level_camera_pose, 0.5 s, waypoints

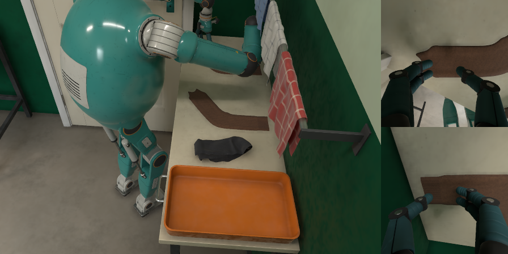R 335 936 1324, 14 98 12, -99 14 2, 45, tips 0 -32 145, 12 30 147, -12 31 147. L 109 929 1471, 1 100 -1, 50 -1 -87, 45, tips 0 32 146, 12 -31 147, -12 -31 147. Base. Camera 1760, 3 72 69, 100 -4 0
R584734581514598512401514502045t500500500i500500500m500500500 L527732618501600499550499413045t500500500i500500500m500500500 B500500500

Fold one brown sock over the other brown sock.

R586740586500600501400500501045 L525739619501600500550499413046
